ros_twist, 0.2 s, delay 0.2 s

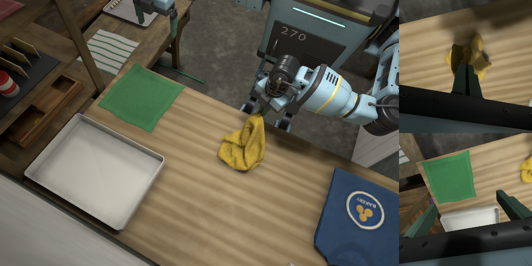R 403 -443 401, 0 0 -100, 0 100 0, 110. L 398 -27 208, 5 -2 -100, 41 91 0, 3. Base. Camera 961 -24 991, -43 -18 -89, -47 88 4

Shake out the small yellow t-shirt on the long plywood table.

right_twist: {linear: {x: 0.000, y: 0.000, z: 0.000}, angular: {x: 0.00, y: 0.00, z: 0.00}}
right_gripper: {position: 0.110}
left_twist: {linear: {x: 0.000, y: 0.000, z: 0.000}, angular: {x: 0.00, y: 0.00, z: 0.00}}
left_gripper: {position: 0.000}
cmd_vel: {linear: {x: 0.000, y: 0.000}, angular: {z: 0.00}}
